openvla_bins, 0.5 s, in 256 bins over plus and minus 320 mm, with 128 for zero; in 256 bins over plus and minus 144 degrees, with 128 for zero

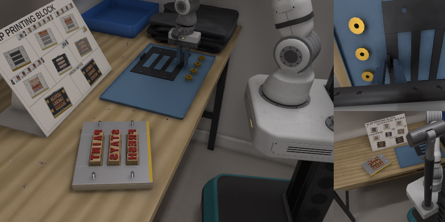R 60 -189 1331, -4 81 59, -94 -23 25, 16. Camera 655, 5 -81 -59

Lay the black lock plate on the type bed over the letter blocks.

128 130 129 128 128 128 0
